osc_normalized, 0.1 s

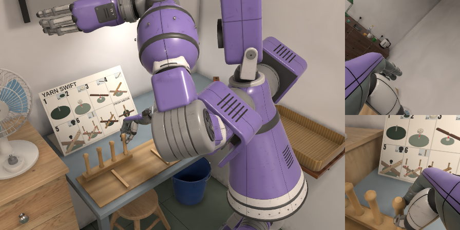R 521 35 110, 7 56 -83, 99 -12 0, 3, tips 15 34 124, 16 59 125, 7 44 70, -10 40 61. L 334 359 785, 98 -7 -20, -6 -100 6, 96, tips 15 12 123, 21 -106 124, 4 -106 125, -13 -107 122. Base. Camera -284 824 1014, 47 -67 -57, -82 -58 0

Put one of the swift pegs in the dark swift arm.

[-0.002, -0.020, 0.063, 0.000, 0.000, 0.000, 1.00, 0.000, 0.000, 0.000, 0.000, 0.000, 0.000, 0.000, 0.001, -0.007, 0.000, 0.000, 0.000, 0.000, 0.000, 0.000, 0.000, 0.000, 0.000, -1.00, 0.000, 0.000, 0.000, 0.000, 0.000, 0.000, 0.000, 0.000, 0.000, 0.000, 0.000, 0.000, 0.000, 0.000, 0.000]
